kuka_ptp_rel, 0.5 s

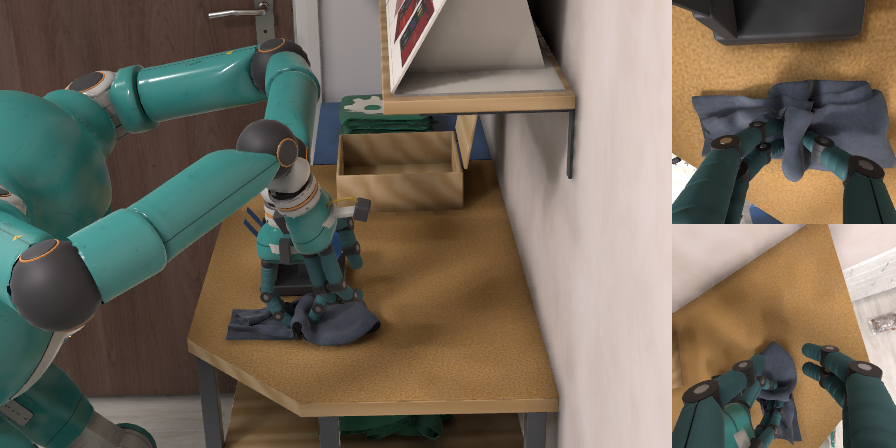R joints 111 81 -58 111 -83 73 -23, 563 -168 128, 34 35 -87, -8 -91 -40, 39, tips 0 -29 145, 12 27 146, -12 28 147. L joints 135 30 -88 88 -76 81 87, 469 -83 23, 1 1 -100, 100 2 1, 17, tips 0 27 145, 12 -9 147, -12 -4 147. Torso joints 317. Base. Camera 745 -1443 774, -14 90 -41, 99 13 -4

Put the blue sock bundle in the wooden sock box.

R: PTP_REL {A1 0.01, A2 0.07, A3 0.02, A4 0.13, A5 0.00, A6 -0.01, A7 0.08}
R: GRIP(39.0)
L: PTP_REL {A1 3.99, A2 1.45, A3 3.10, A4 -1.39, A5 3.88, A6 4.77, A7 -1.35}
L: GRIP(12.7)
L: SET_thumb({thumb_x 0.0, thumb_y 1.0, thumb_z -0.1})
L: SET_index({index_x 0.0, index_y 0.6, index_z -1.4})
